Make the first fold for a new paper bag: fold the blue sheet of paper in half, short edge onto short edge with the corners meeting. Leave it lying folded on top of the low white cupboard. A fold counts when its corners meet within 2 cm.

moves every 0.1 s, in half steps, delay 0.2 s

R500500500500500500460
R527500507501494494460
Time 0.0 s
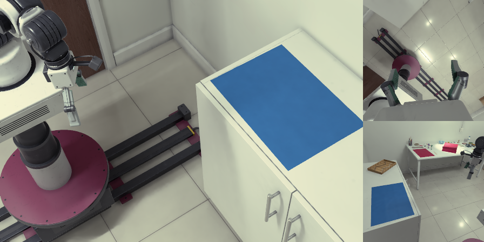C553 R413759458510599491502490400126e323644541

R569502520505486489460
R608504529506480483460
R624506533507478479460
R625506536508478477465
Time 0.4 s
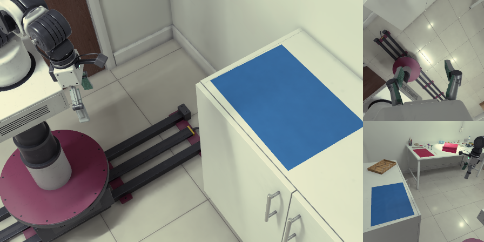C553 R420759460514599493507492401097e325643540

R625506536510478476500
R627510536510480476500
R627512536510482476500
R625514536510482478500
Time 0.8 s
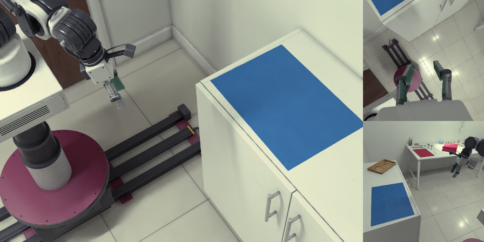C553 R442760467527596501519495402055e333643532

R625518536510482478500
R625520536510484478500
R625524536510486478500
R623528535510486478500
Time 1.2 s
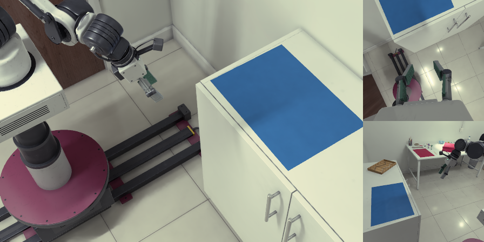C553 R465763473539591510530497405055e346644524

R622532533510486478500
R622534533510488478500
R619538534512488478500
R619542534512490478500
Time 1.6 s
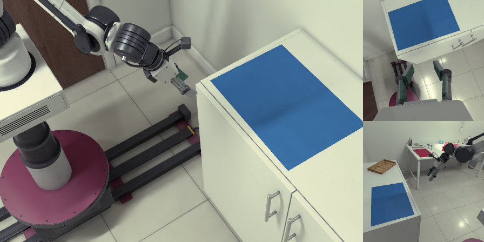C553 R486768479549585518538498407055e362648517

R617544534511490480500
R618546532509492480500
R615548533509492480500
R614552531509492480500
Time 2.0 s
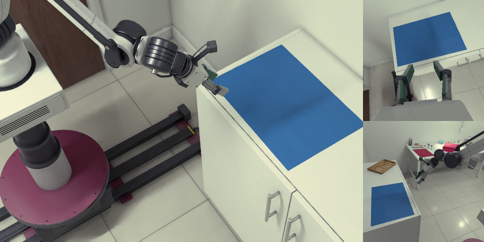C553 R508776486558577527543499410055e379655511

R613554533511492482500
R612556530511494482500
R612556530511496482500
R604552529510496484500
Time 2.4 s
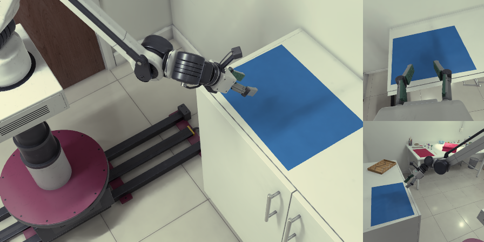C553 R528785491565568535548500412055e396667507

R591546525508496485500
R571536520507498487500
R552528515504498491500
R533518508
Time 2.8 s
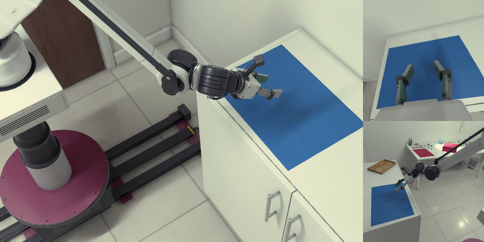C553 R546794497570559540550500413055e411681504

hold
R504502501500500498500
hold
R500500500
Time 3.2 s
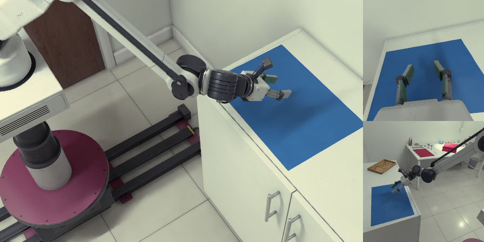C553 R552797498571557542551500414055e416687504

hold
R505514503
R512536509500500502500
R519556515
R522564518
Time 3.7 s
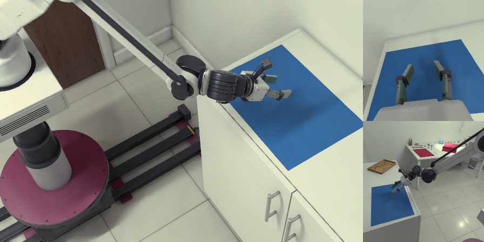C553 R552797498571556542551500414055e417688504

R522566518500500502500
R522566518
R517558515
R508546508
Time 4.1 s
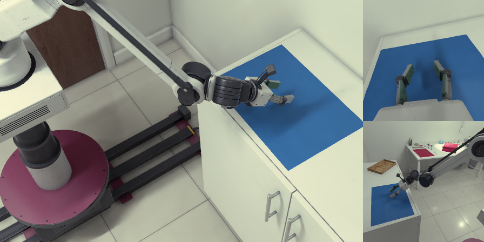C553 R556808501571557542551500414055e422695504

R503532503
R500520500
hold
R500506500
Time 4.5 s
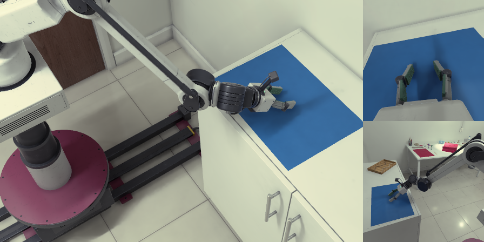C553 R558817503571557542551500414055e427702504

R502506500500500502500
hold
hold
R500504500500500502460
R500504500500500502490
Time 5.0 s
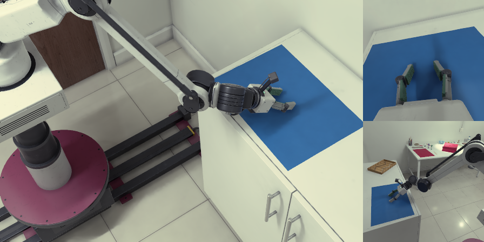C553 R558818503571557541551500414055e427703504

R500506500500500502490
R502504500500500500490
R502504499500500500490
R502504499500500500490
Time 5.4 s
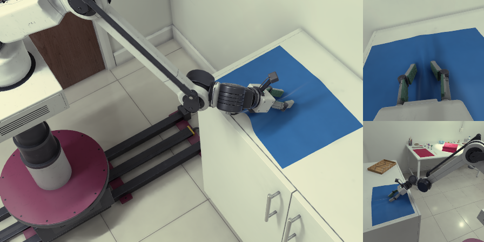C553 R558818503571558541551500414033e427703504

R500504500500500502490
R500504500500500502492
R502504500500500500495
hold
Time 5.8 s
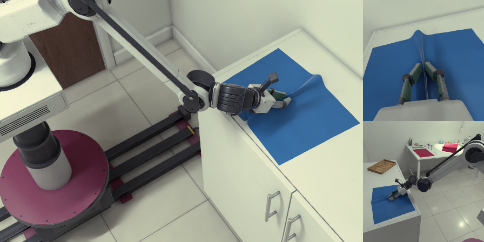C553 R558818503571558541551500414009e427703504

hold
hold
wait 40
R502464499498500500500
R503422495496500499500
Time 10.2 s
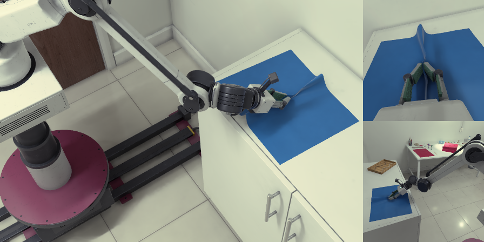C553 R558818503571557541551500414003e427703504

R504392491494500499500
R505388487491500496500
R511392482487500493500
R514392479484500490500
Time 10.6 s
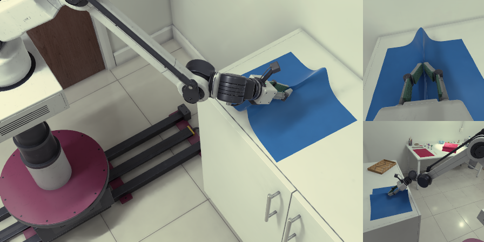C553 R558805502571558540551497414003e423696505

R517394473481500487500
R518396470477500484500
R519400468473500483500
R519404468468500480500
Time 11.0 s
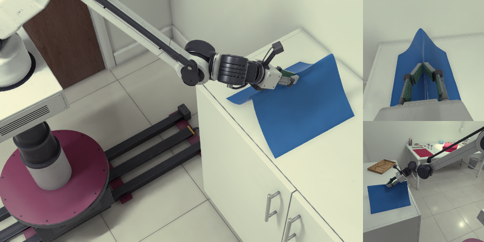C553 R561786498574558534550485415003e416685507

R518416470464500479500
R515432475466500479500
R510458484477500486500
hold
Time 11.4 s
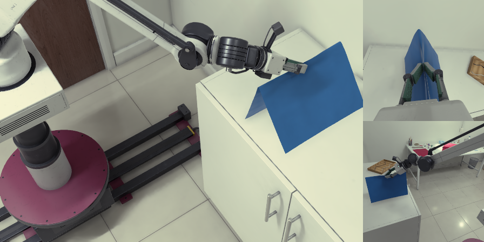C553 R564769492581554523548463420003e409677509

hold
R500498500
R500500500500502498500
hold
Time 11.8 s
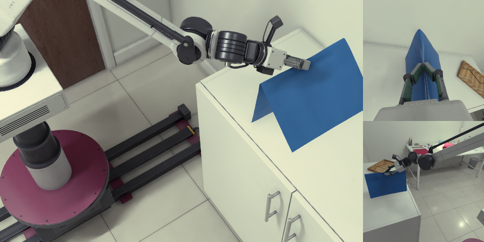C553 R565765491583552519546455423003e408675510

hold
hold
hold
hold
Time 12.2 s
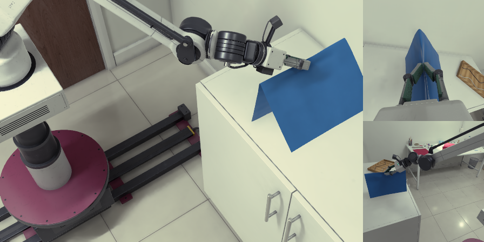C553 R565765490584551519545455423003e407675510

hold
R497500503485498492500
R496502507473498485500
R493504513462500478500
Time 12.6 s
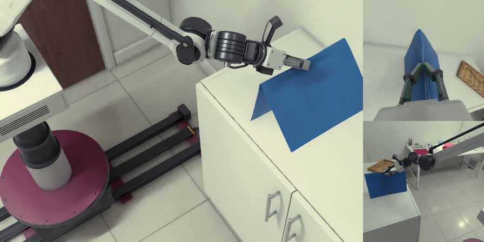C553 R565765490584551518545454423003e407675510

R490506516460500478500
R483512527460500478500
R478520540462500478500
R470538554470502482500
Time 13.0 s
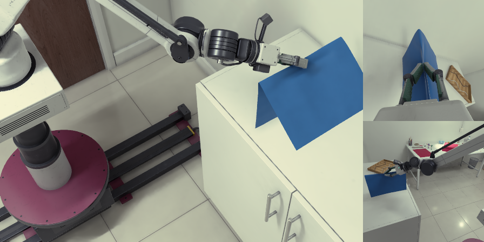C553 R564766493590543509538433436003e407674513

R463558563479500486500
R461576564489500493500
R464588559
R470594552
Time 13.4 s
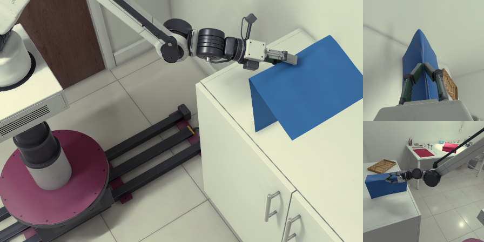C553 R558774502594534502530419449003e408674518

R473598549
R475600543
R478602540
R481594532
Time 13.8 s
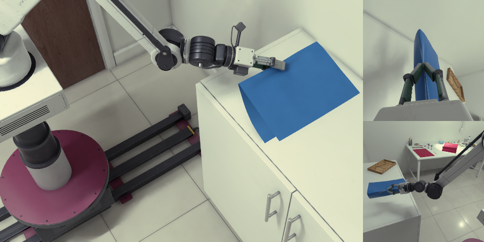C553 R553791512594533501529419450003e415680521

R485582525
R490562516
R493544513
R497524505
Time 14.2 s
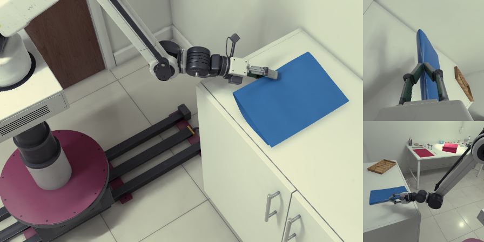C553 R549807517594533501529419449003e423691523

hold
R500502500
hold
hold
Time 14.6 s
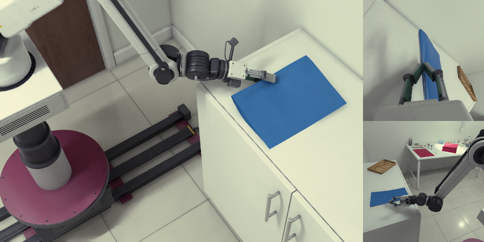C553 R549811519594534501530419449003e426695524

R500500500
hold
R500500502503500503540
R497498505516500510540
R494496509529500518540
R493496511538500522500
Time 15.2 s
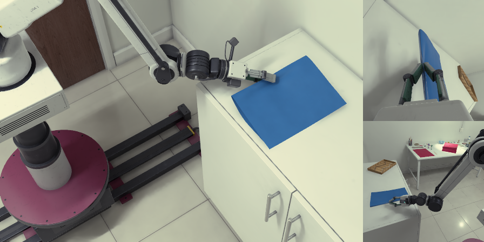C553 R549811519594535502531420448008e426694524

R493496513539500524500
R493496511539500524500
R494496509539500524500
R496496507539502524500
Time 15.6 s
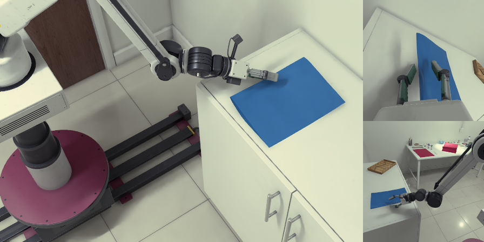C553 R547811521588546511540438432044e423690522

R496496507539500524500
R496498507539500524500
R497498503540500522500
R497500503538500522500
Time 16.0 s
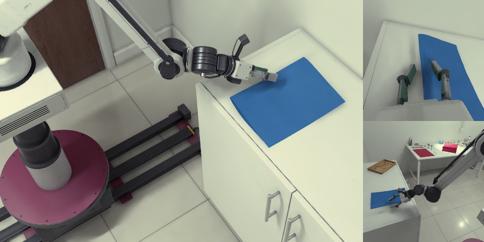C553 R547810522581555522547463420044e420687520

R499500504534500521500
R500500502523500514500
hold
hold
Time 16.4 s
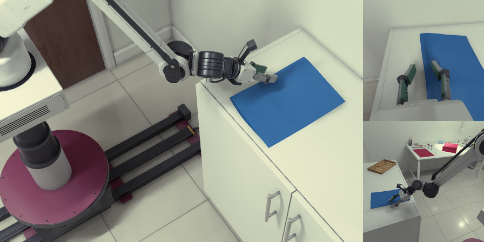C553 R546810523573559535550488414044e420687517

hold
R502518499508500508500
R502534499517500515500
R503540497517500513500
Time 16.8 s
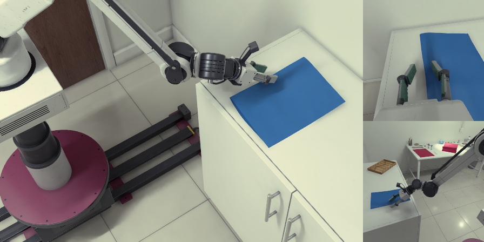C553 R546810523572559537550492414044e420688516

R500536498
R498528500
R500522500
R500514500
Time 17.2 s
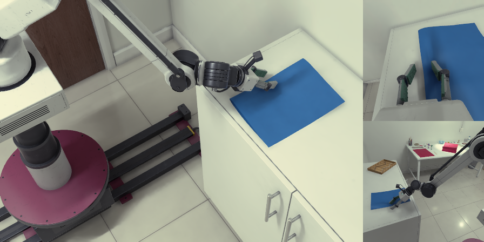C553 R546816523568560542551503414044e423693513

R500508500500500502500
hold
hold
hold
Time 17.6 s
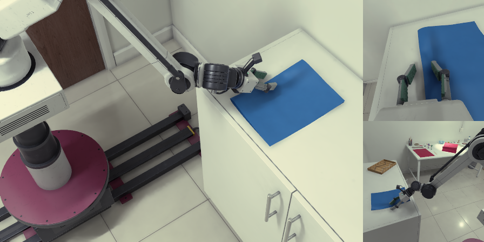C553 R546818522569560542551502414044e424694513

hold
hold
R500478500
R500446500
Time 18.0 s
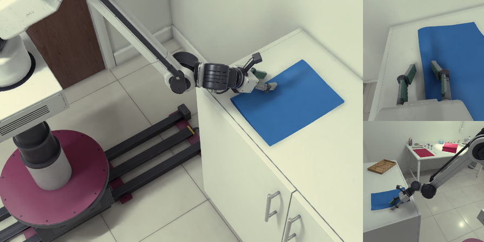C553 R546818522569560542551502414044e424694513

R497418495
R491412487
R480434464498500500500
R469460445496500499500
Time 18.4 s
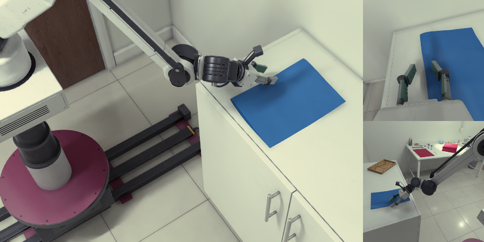C553 R546808522568561542551503414044e420689514

R458492430496500499500
R458520431496500499500
R469550451496500499500
R486570474
